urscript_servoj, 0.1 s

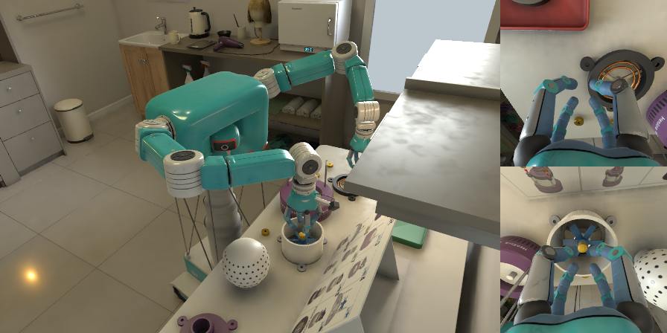R joints 96 43 -79 82 -80 87 7, 529 -144 102, -1 0 -100, -64 -77 0, 28, tips 0 -21 123, 20 0 123, 0 21 123, -20 0 123. L joints 102 66 -104 102 -75 67 11, 483 284 55, 1 -1 -100, 78 -63 1, 29, tips 0 21 123, 21 0 123, 0 -21 123, -21 0 123. Torso joints 345. Base. Camera 945 -754 783, -59 59 -55, 74 67 -6
servoj([1.6682, 0.7534, -1.3872, 1.4237, -1.4036, 1.5215, 0.1239]) # right
rq_move(198) # right
set_thumb([0.000, -0.021, 0.123]) # right
set_index([0.020, 0.000, 0.123]) # right
set_middle([0.000, 0.021, 0.123]) # right
set_ring([-0.020, 0.000, 0.123]) # right
servoj([1.7831, 1.1590, -1.8206, 1.7728, -1.3108, 1.1729, 0.1854]) # left
rq_move(197) # left
set_thumb([0.000, 0.021, 0.123]) # left
set_index([0.021, 0.000, 0.123]) # left
set_middle([0.000, -0.021, 0.123]) # left
set_ring([-0.021, 0.000, 0.123]) # left
set_torso([0.345])
set_base([0.000, 0.000, 0.0000])

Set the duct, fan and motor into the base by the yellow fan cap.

servoj([1.6397, 0.7394, -1.4017, 1.4234, -1.4264, 1.4912, 0.1437]) # right
set_middle([0.000, 0.021, 0.122]) # right
servoj([1.7839, 1.1588, -1.8205, 1.7732, -1.3104, 1.1731, 0.1862]) # left
set_ring([-0.022, 0.000, 0.123]) # left
set_base([0.000, 0.000, 0.0001])
